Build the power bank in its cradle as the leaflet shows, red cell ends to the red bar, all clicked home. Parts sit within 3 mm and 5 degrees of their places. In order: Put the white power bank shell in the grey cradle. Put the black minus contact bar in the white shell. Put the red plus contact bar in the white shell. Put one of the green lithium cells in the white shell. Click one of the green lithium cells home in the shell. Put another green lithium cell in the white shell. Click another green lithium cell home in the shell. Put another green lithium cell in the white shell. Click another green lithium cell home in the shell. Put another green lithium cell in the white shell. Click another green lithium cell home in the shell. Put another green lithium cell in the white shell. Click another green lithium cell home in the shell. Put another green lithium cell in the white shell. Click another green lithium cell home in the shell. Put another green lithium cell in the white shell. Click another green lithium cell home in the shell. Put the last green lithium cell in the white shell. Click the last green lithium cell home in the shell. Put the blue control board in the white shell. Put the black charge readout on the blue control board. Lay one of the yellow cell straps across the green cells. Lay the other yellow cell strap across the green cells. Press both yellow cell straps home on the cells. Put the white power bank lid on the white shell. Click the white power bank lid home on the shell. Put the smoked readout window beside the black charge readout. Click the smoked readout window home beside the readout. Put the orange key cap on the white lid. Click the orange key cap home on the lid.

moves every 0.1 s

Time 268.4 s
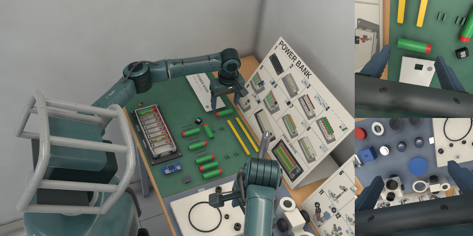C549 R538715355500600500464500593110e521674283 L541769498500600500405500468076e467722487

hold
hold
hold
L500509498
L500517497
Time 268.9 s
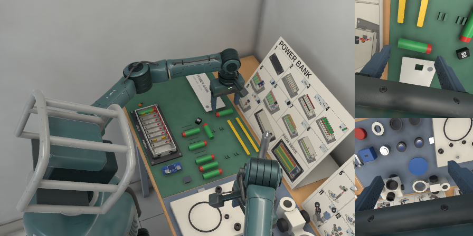C549 R538715355500600500464500593110e521674283 L541770498500600500405500468076e467723487

L500518499
L500514500
L500508500
L500504499500499500479
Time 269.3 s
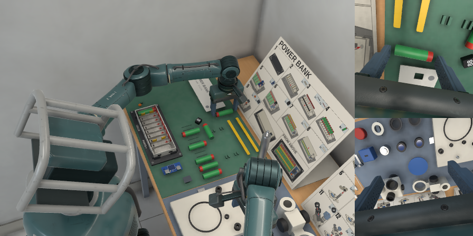C549 R538715355500600500464500593110e521674283 L541776498500600500405500468076e467726487

hold
hold
hold
L500499500
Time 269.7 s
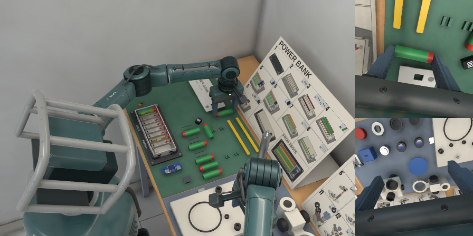C549 R538715355500600500464500593110e521674283 L541777498500600500405500467064e467726487

L500491500500501500500
L499483500500502500500
L493481500500509500500
L486484499500519500500
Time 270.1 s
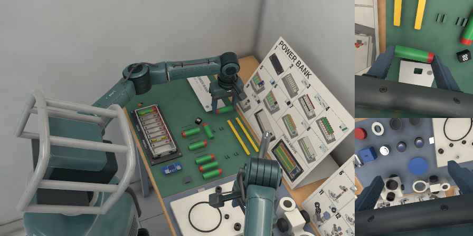C549 R538715355500600500464500593110e521674283 L539771498500600500404500473064e466724488

L476488498499531500500
L467491498499541501500e466494516
L462495498500547501500
L460497497500549501500
